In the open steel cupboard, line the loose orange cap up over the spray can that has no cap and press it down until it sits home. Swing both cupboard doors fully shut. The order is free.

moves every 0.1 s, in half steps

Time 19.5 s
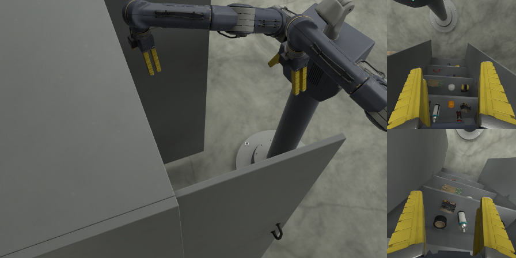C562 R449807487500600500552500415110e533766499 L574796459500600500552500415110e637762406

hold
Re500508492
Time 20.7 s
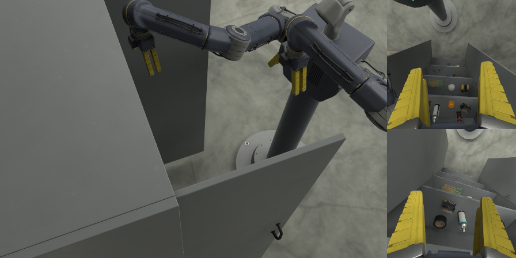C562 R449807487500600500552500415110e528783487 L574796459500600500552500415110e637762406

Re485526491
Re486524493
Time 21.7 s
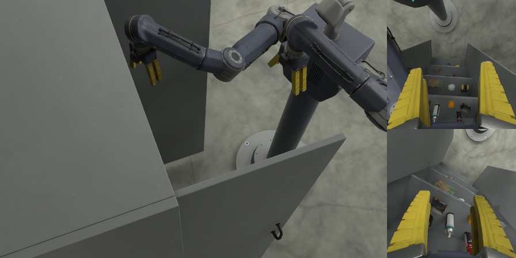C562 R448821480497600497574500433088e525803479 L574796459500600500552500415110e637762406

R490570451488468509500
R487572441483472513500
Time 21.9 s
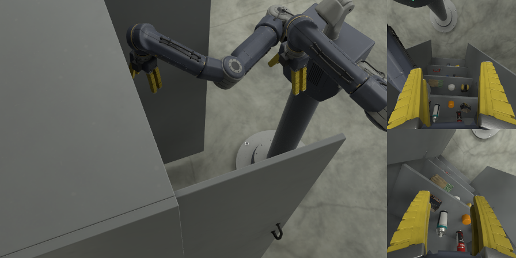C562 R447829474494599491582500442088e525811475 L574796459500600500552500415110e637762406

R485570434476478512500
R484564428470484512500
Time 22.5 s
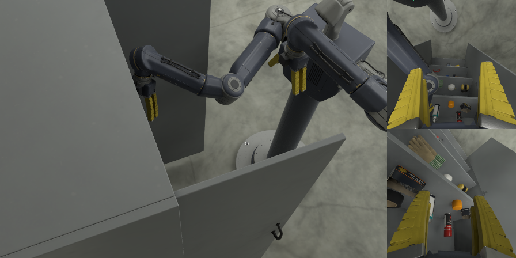C562 R442847450487589456589490455088e527830470 L574796459500600500552500415110e637762406

R489534422462500504500
R489532422462502504500
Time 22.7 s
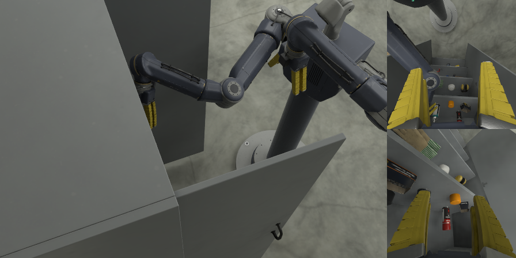C562 R440851442486582444589485457088e527836470 L574796459500600500552500415110e637762406

R490530418460502506500
R491528416461502510500
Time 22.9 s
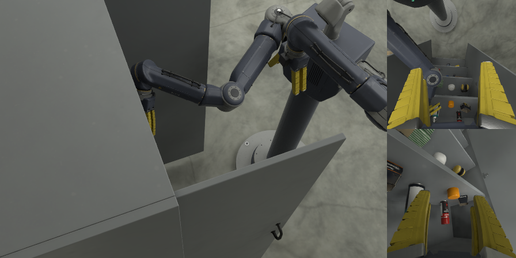C562 R440853435485575436589482458088e528842469 L574796459500600500552500415110e637762406

R495526415467502517500
R497524416471502524500
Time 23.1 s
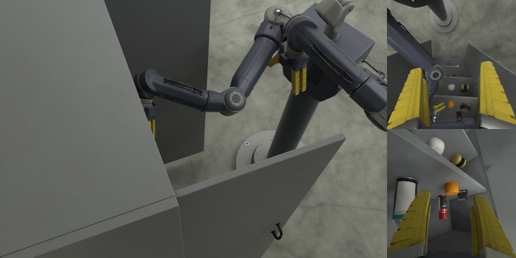C562 R439857423479563426590483460088e531849468 L574796459500600500552500415110e637762406

R500522428478502526500e525594502
R502520442487504528500e517596510
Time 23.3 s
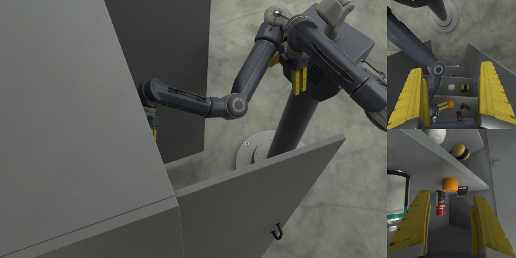C562 R439859416472556422591490460088e533859468 L574796459500600500552500415110e637762406

R501514456494504524500e514576513
R504510468497502519500e509552510
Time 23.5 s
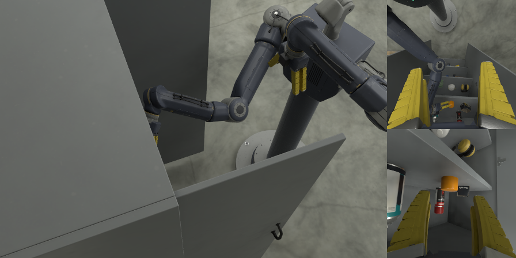C562 R439860411467553422591498459088e535867469 L574796459500600500552500415110e637762406

R502506483497500511500e506530507
Re501512504
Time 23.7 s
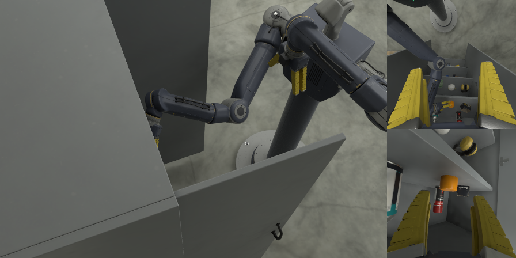C562 R440861410465551421591500460088e536871470 L574796459500600500552500415110e637762406

hold
hold
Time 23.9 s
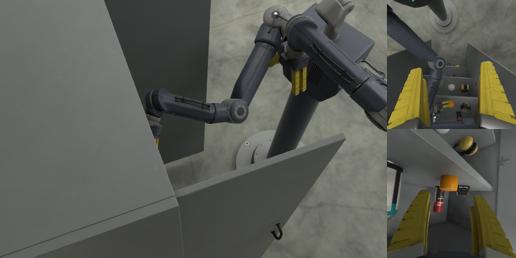C562 R440861410465550421591500460088e535871470 L574796459500600500552500415110e637762406

R497508495497508503500e504526507
R495518487491514504500e506554517
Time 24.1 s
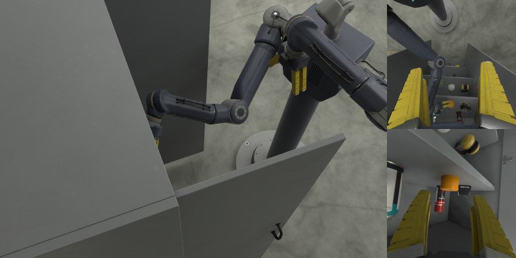C562 R439862409461549422590500456088e536873471 L574796459500600500552500415110e637762406

R493526479487520505500e510568522
R490528476484522508500e513572526
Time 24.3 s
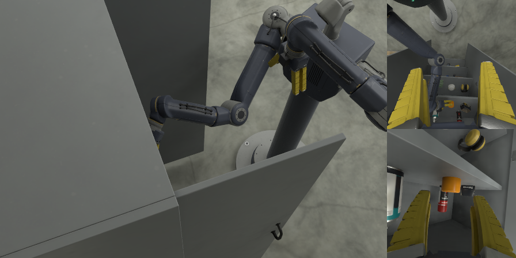C562 R438865407454544423586500449088e537880473 L574796459500600500552500415110e637762406

R488532470482524511500e514572530
R483534465485524512500e506564532
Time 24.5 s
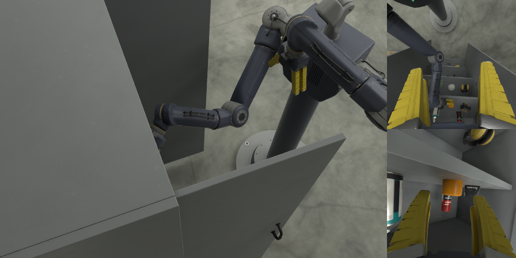C562 R436868403446537425581500441088e538887476 L574796459500600500552500415110e637762406

R475532457486520512500e484544535
R467526453490516509500e464522536
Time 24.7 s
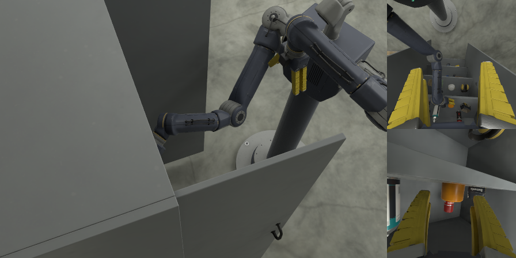C562 R433872398439532427577500436088e536892480 L574796459500600500552500415110e637762406

R467518459493508504500e454502528
R471512466e461484516
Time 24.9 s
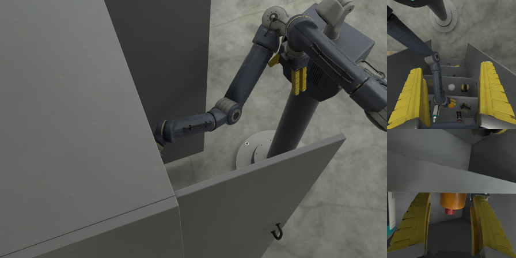C562 R430873394437530428575500434088e531892483 L574796459500600500552500415110e637762406

R477506473e470478505
R482504480
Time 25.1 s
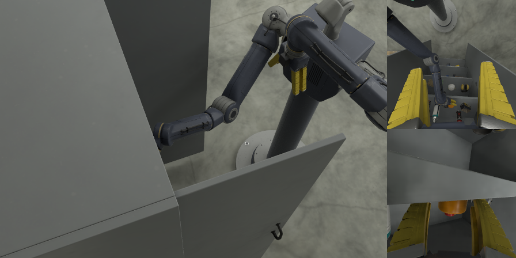C562 R428874391437530428575500434088e528889483 L574796459500600500552500415110e637762406

R489502490
hold
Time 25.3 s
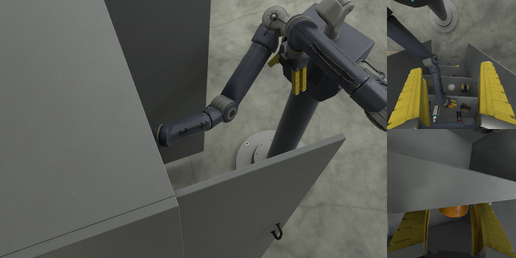C562 R427874391437530428575500434088e527888483 L574796459500600500552500415110e637762406

hold
R500502500500500500460
R500502500500500500460
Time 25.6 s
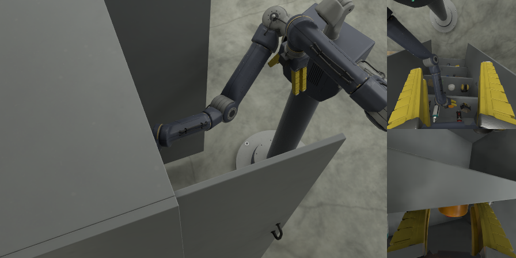C562 R427874391437530428575500434088e527888483 L574796459500600500552500415110e637762406

R500500500500500500460
hold
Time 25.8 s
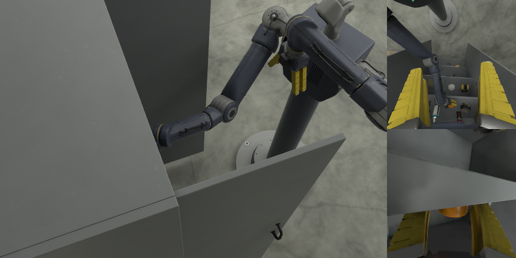C562 R427874391437530428575500434084e527888483 L574796459500600500552500415110e637762406

R500500500500500500460
R500500500500500500460
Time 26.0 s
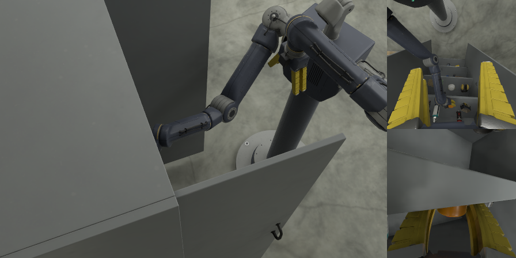C562 R427874391437530428575500434066e527888483 L574796459500600500552500415110e637762406

R500500500500500500490
R500500500500500500490
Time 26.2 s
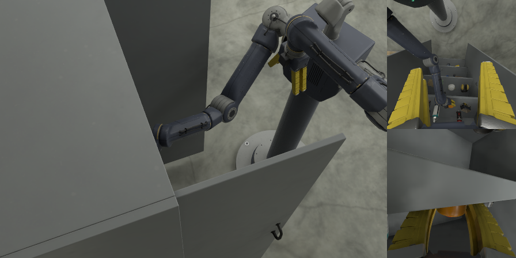C562 R427874391437530428575500434063e527888483 L574796459500600500552500415110e637762406

R500498500500500500490
R500478500
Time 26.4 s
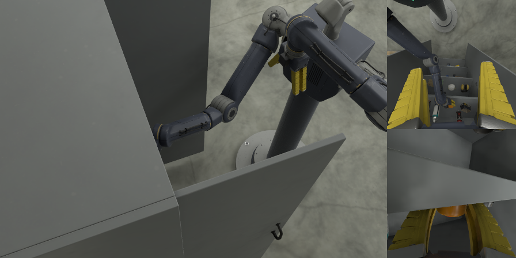C562 R427874391437530428575500434063e527888483 L574796459500600500552500415110e637762406

R500454500
R495436505500502500500
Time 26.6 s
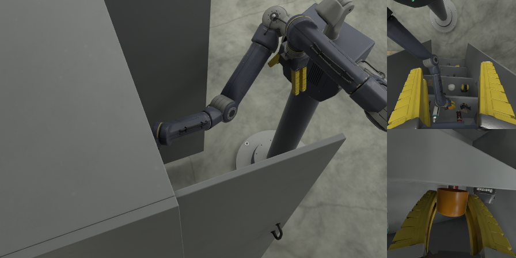C562 R427869391437530428575500434063e526886482 L574796459500600500552500415110e637762406

R488426511
R478418520502504500500
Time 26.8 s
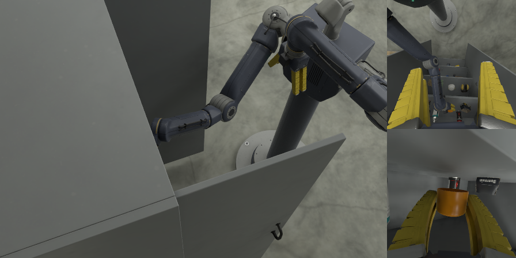C562 R426861392437529428575500434063e525882481 L574796459500600500552500415110e637762406

R472414528502506500500
R469414533500506500500
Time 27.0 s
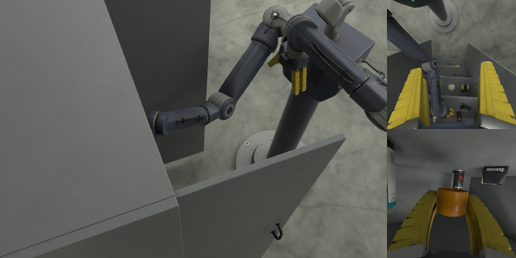C562 R423852395435530430573500432063e522876480 L574796459500600500552500415110e637762406

R468416535500506500500
R464422538500508500500
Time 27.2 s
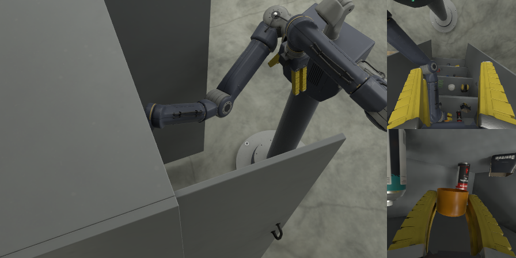C562 R419843399434530431572500431063e519870480 L574796459500600500552500415110e637762406

R461430541500508500500
R456454544500508500500
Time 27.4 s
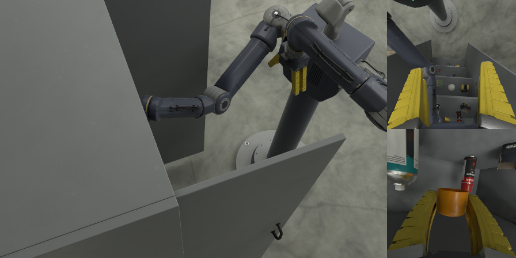C562 R415835403432530433570500428063e516865481 L574796459500600500552500415110e637762406

R453476549500510500500
R459490543500508500500
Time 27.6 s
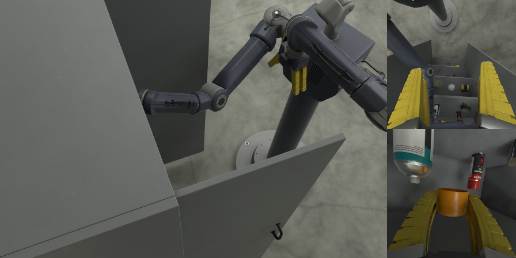C562 R410832408430530436567500426063e513862483 L574796459500600500552500415110e637762406

R469496533500506500500
R484500517
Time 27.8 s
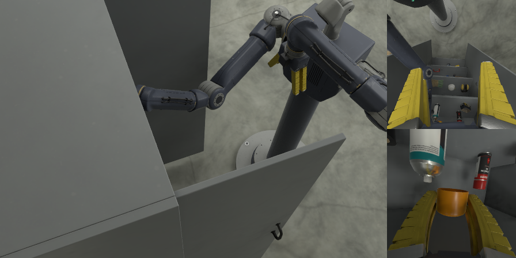C562 R406831412428530437566500425063e511862484 L574796459500600500552500415110e637762406

hold
hold
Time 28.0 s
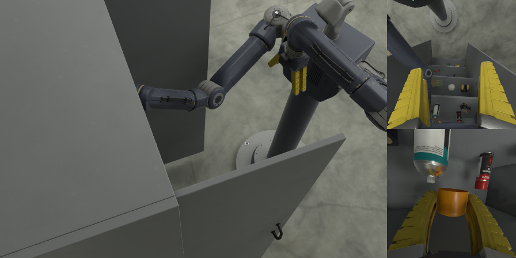C562 R405831413428530438565500424063e511862485 L574796459500600500552500415110e637762406

R500500500
R499500502
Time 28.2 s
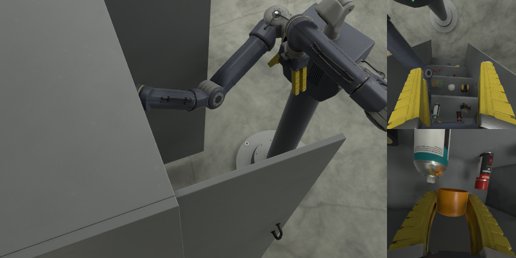C562 R405831413428530438565500424063e511862485 L574796459500600500552500415110e637762406

R493500506500502500500
R486500512501502498500
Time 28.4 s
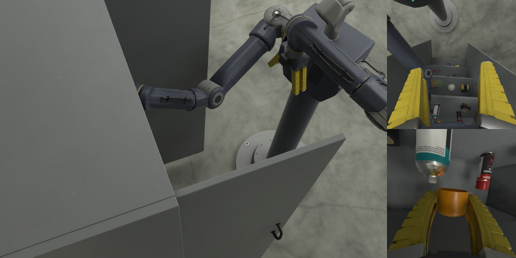C562 R404832413427530438565500424063e510862485 L574796459500600500552500415110e637762406

R474500521503504497500
R464502530505506495500
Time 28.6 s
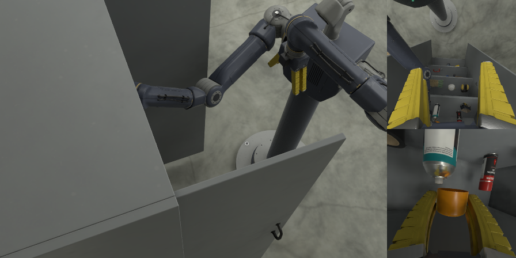C562 R401832416427532440563500423063e509860486 L574796459500600500552500415110e637762406

R466508529505506495500
R473516523505506495500
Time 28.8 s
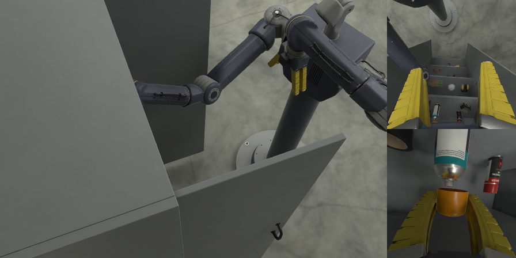C562 R397833419426535442562500421063e506858488 L574796459500600500552500415110e637762406

R485524514
R493528506
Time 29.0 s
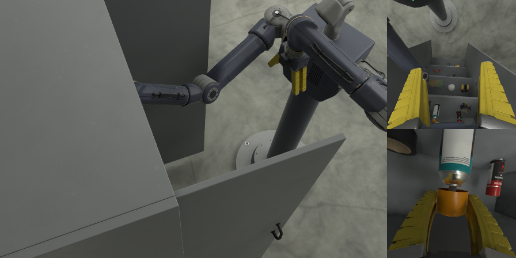C562 R396836420426536443561500421063e505858489 L574796459500600500552500415110e637762406

R498528500
R498524500
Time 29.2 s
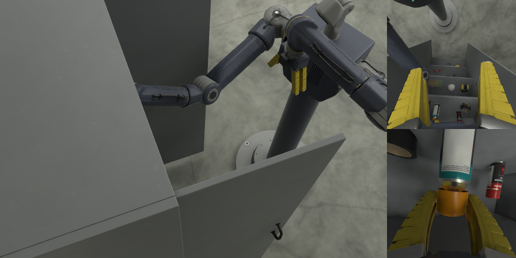C562 R396838420426536443561500421063e506860489 L574796459500600500552500415110e637762406

R500520500
R500516500
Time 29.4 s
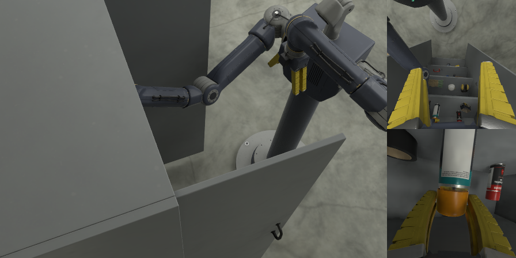C562 R396840421426536443561500421063e506862489 L574796459500600500552500415110e637762406

R500514500
R500512500
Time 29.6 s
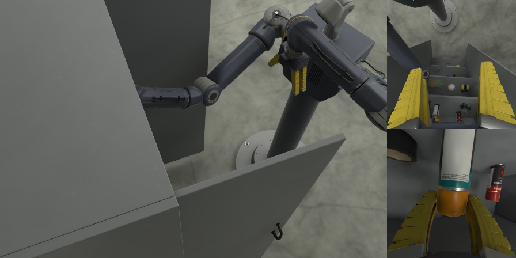C562 R396841421426535443561500421062e506863489 L574795459500600500552500415110e637762406

R500514500
R500518500
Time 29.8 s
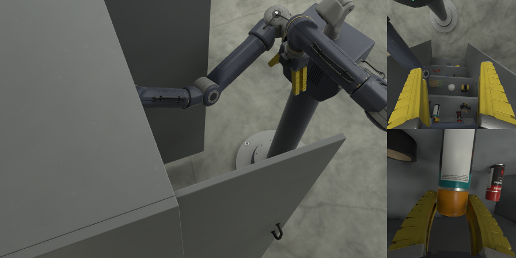C562 R396841421426535443561500421062e506863489 L575795459500600500552500415110e637762406

hold
R498518499
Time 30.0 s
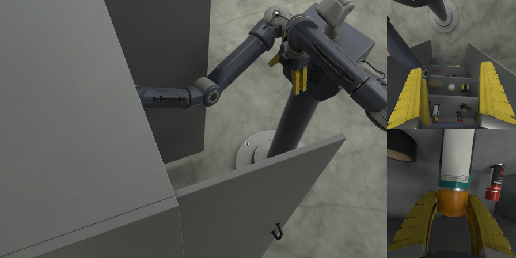C562 R396842421426535443561500421062e506864489 L575795459500600500552500415110e637762406

hold
hold
R498520499
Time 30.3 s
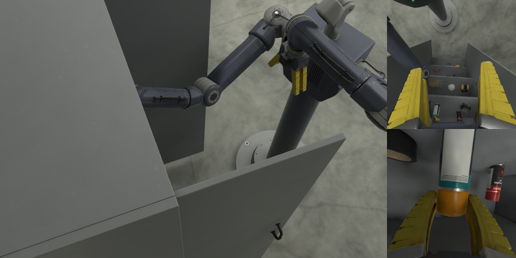C562 R396842421426535443561500421063e506864489 L575795459500600500552500415110e637762406

R498524499
R497526497
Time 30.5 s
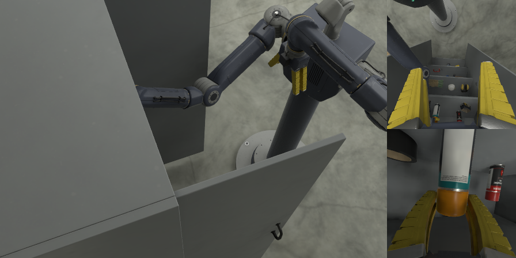C562 R396842421426535443561500421063e507864489 L575795459500600500552500415110e637762406

R495528497
R495530497
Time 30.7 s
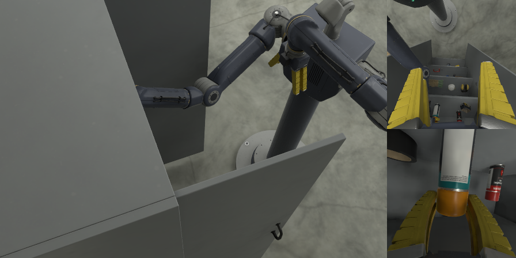C562 R396842421426535443561500421063e506864489 L575795459500600500552500415110e637762406

hold
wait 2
R495528497503500497526
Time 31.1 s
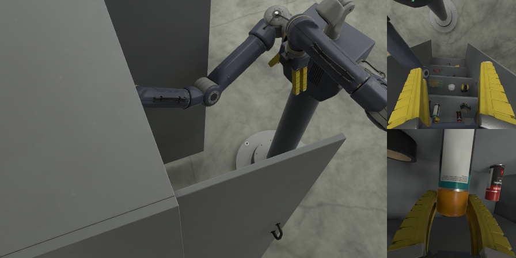C562 R396842421426535443561500421063e506864489 L575795459500600500552500415110e637762406

hold
hold
